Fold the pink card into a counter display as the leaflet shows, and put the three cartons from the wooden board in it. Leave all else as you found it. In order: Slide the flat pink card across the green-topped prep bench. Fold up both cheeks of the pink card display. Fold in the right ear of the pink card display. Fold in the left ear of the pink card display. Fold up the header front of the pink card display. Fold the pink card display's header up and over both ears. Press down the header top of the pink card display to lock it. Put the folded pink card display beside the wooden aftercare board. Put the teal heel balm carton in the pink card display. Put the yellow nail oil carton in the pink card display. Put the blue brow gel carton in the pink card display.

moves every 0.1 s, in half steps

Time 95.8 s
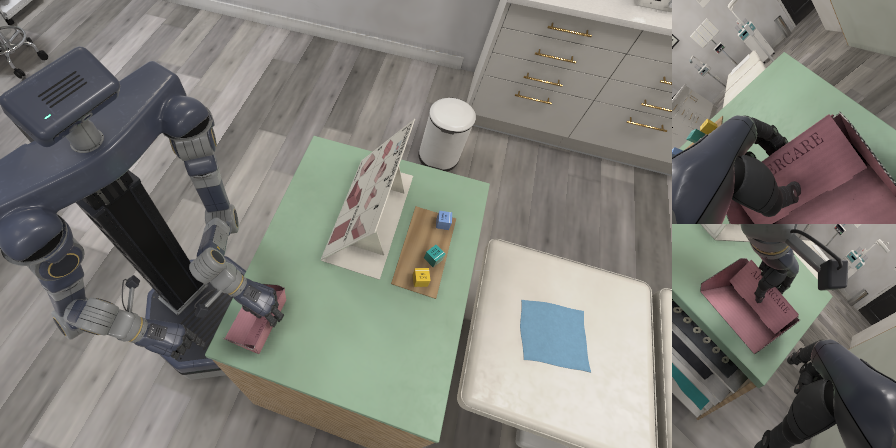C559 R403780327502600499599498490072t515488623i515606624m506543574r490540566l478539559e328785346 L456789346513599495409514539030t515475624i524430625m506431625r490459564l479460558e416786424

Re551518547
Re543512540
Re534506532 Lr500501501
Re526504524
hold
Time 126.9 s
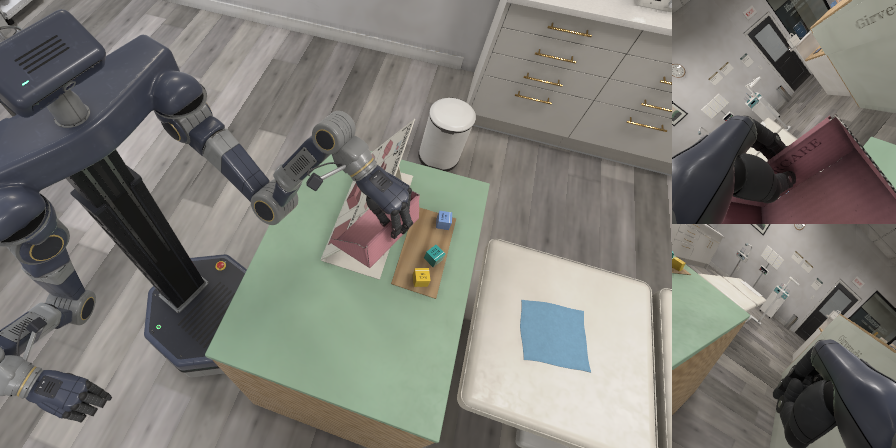C559 R378749289541591489587458475000t521544581i518548625m506543574r490541566l477539560e331769351 L532696363527593476431536563002t514461624i523445625m505444625r490457555l478458551e465723401

Lm500510495 B486520493
B483524491
B480528489
B478531487
B476535486
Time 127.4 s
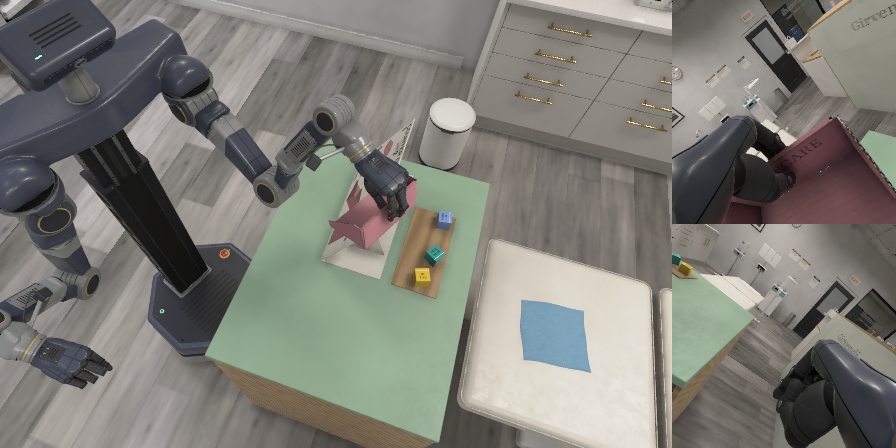C559 R375749304540591487586458472000t521544581i518548625m506543574r490541566l477539560e330769369 L531696373526593475433536565002t514461624i523445625m506445625r490457555l478458551e465723414

B473538485
B471542483
B469545482
B467547481
B465550480
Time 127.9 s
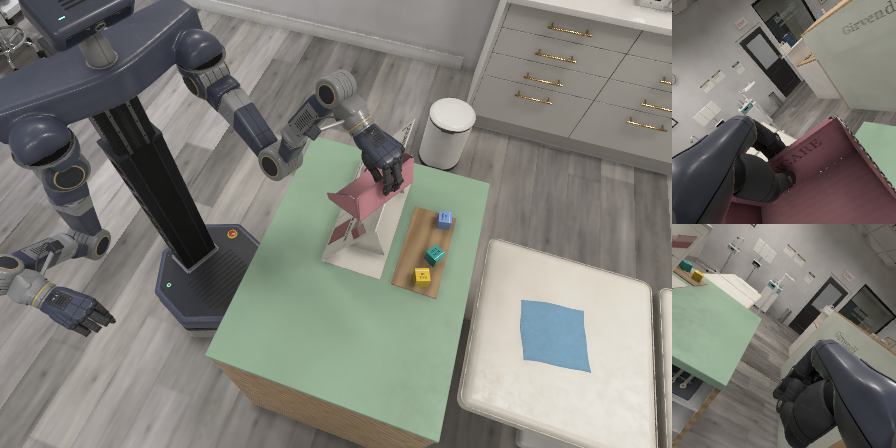C559 R369749334539591485584458466000t521544581i518548625m506543574r490541566l477539560e329769400 L530696392525593473438536569002t514461624i523445625m506445625r490457555l478458551e467723436

B464552479
B462554478
B461556478
B460558477
B460559477
